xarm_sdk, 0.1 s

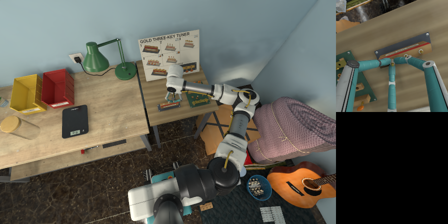R 546 -188 62, -1 0 -100, 76 64 -1, 6, tips 0 -9 199, 9 5 199, -7 4 199. Base. Camera 41 -23 1051, 40 -10 -91, -24 -97 0
arm.set_servo_cartesian([545.8, -187.5, 61.8, -179.7, -0.2, 130.2])
arm.set_gripper_position(28)
arm.move_thumb(0.0, -9.4, 199.2)
arm.move_index(9.1, 5.0, 199.1)
arm.move_middle(-7.0, 4.0, 199.2)
base.move(0.0, 0.0, 0.0)

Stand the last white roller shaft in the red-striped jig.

arm.set_servo_cartesian([546.2, -187.4, 61.6, -179.7, -0.2, 130.2])
arm.set_gripper_position(0)
arm.move_thumb(0.0, -7.5, 199.3)
arm.move_index(6.1, 2.9, 198.1)
arm.move_middle(-4.0, 3.0, 198.1)
